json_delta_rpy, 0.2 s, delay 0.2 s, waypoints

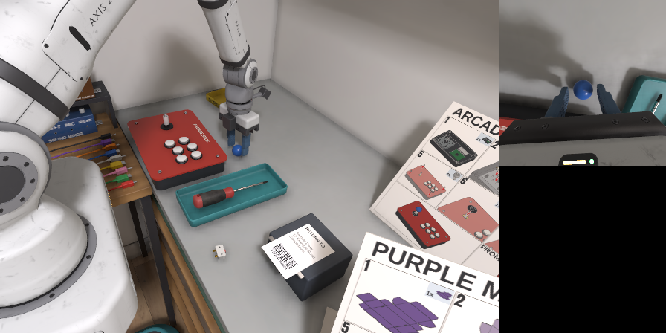R 529 293 30, 1 0 -100, 26 -97 0, 48. Base. Camera 184 -346 554, 40 66 -63, 88 -48 6

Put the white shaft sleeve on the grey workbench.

{"arm": {"position": {"x": -30.3, "y": 28.0, "z": 60.0}, "grip": 0.29}, "base": {"forward": -0.3, "left": 0.0, "turn_left": 0.0}}
